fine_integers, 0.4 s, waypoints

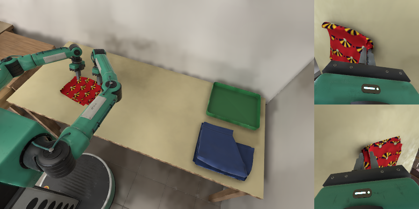R 660 5 41, -38 -1 -92, -92 -1 38, 20. L 657 189 20, -37 0 -93, 93 0 -37, 3. Base. Camera 27 -628 1006, 52 16 -84, 34 -94 4
66036,498,4127,20185,-19940,-3932,1999,65723,18867,1967,-20110,-20183,3882,311,0,0,0

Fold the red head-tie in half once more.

66465,457,5322,20195,-19928,-3939,1999,65716,18860,1979,-20103,-20181,3892,132,11,-2,-1
